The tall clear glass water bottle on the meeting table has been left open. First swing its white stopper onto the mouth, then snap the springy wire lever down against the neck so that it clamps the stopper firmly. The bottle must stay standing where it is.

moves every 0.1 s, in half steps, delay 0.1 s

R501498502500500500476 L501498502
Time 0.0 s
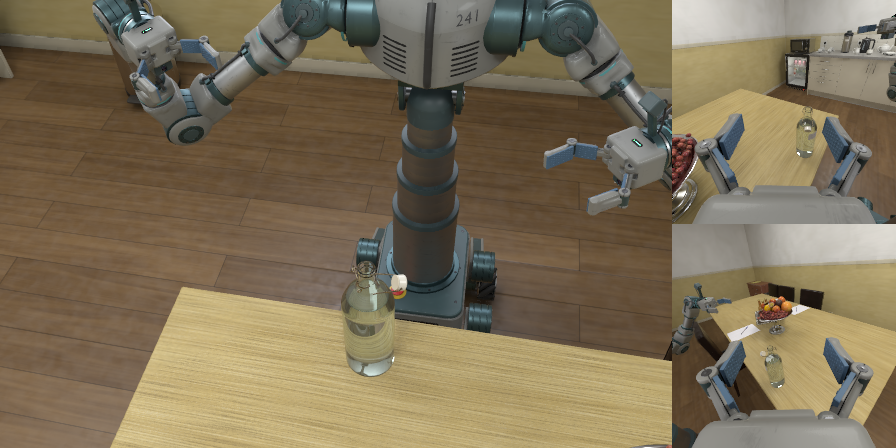C549 R439659461562507422422506438096e412731526 L573681418407507464465509593096e651737483

R513508494503502503500 L492510499500504500500
R531524481508502506460 L478530496500512500500
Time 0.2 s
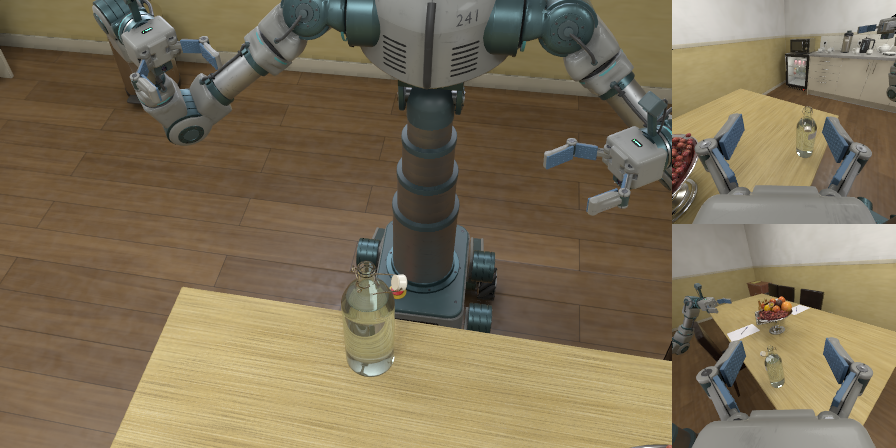C549 R440660460562508422422506438087e412731526 L573682418407508465466509594096e650737483

R550542466514504509461 L462550493503520500500
R566556457516506512460 L450566488503526500500
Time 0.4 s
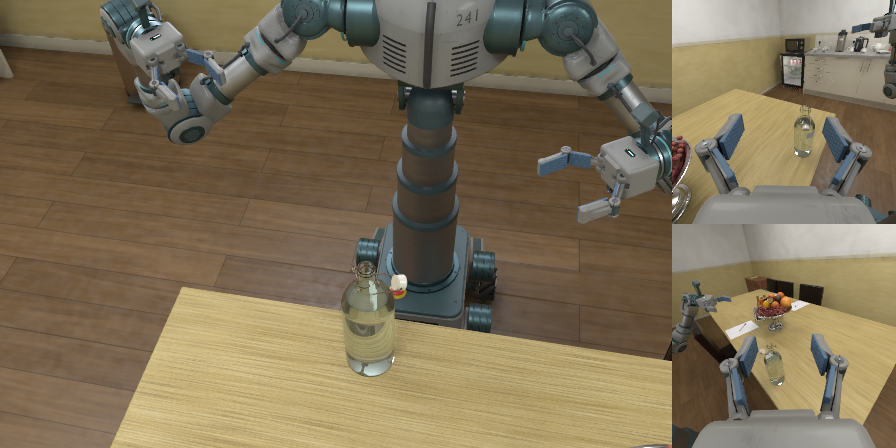C549 R445664456561513422421506440049e412731527 L569688417404508472473508596096e647740482

R576562457518506514475 L443576486503528500500
R581564458518506514465e498494491 L441578488503528500500
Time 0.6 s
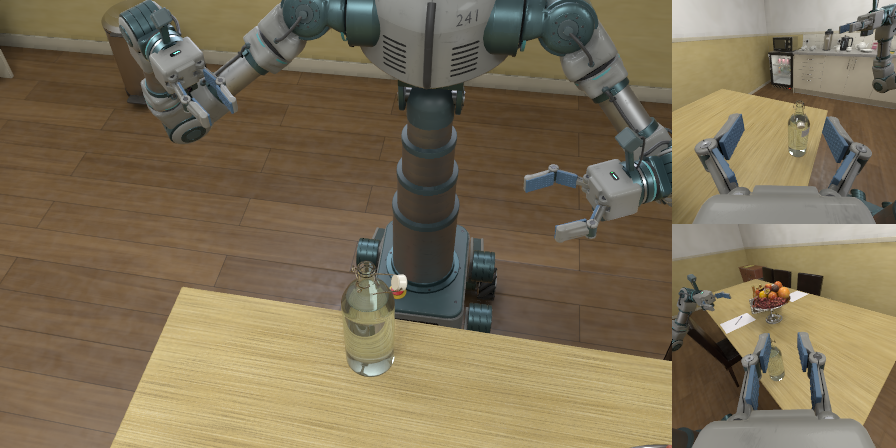C549 R453671451558522422419506442024e411730527 L562696416402508483483507598096e642743480

R580566461518506514500e498492483 L443578489503528500500
R583566464519506515500e496484471 L444576488503528500500
